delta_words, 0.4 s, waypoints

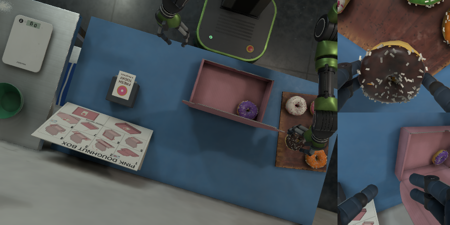R 31 1145 317, 28 83 -48, 93 -36 -10, 43, tips 0 -30 145, 12 29 147, -12 29 146. L 554 1274 -78, -18 98 -10, 47 -1 -88, 73, tips 0 45 146, 12 -45 147, -12 -45 147. Base. Camera 1377, 0 100 3, 100 0 0

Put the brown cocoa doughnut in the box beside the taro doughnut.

R away 1 tipaway 0 open 1t500500500i500500500m500500500 L left 57 up 6 away 106 tipaway 0 close 4t500498500i500501500m500502500 B500500500
